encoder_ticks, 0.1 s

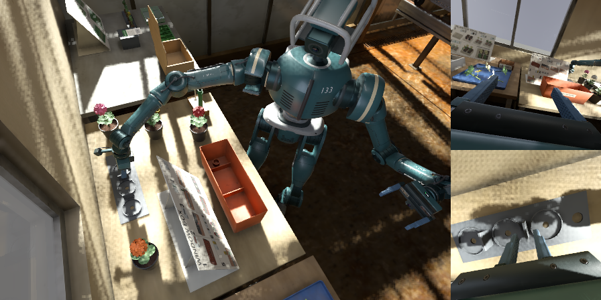R joints 84 61 -112 43 -77 59 29, 501 -645 58, 15 -15 -98, -74 -67 -1, 30. L joints -1 35 39 107 -69 78 -52, 426 367 278, 64 -76 -7, -77 -64 2, 110. Torso joints 410. Base. Camera 949 -80 1045, -58 -15 -80, -32 95 5
3005,2745,769,2533,1175,2714,2377,30,2034,2443,2486,3266,1259,2940,1453,110,410,0,0,2048

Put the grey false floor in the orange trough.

2955,2710,786,2467,1208,2696,2336,30,2034,2442,2487,3266,1259,2941,1452,110,410,0,0,2048
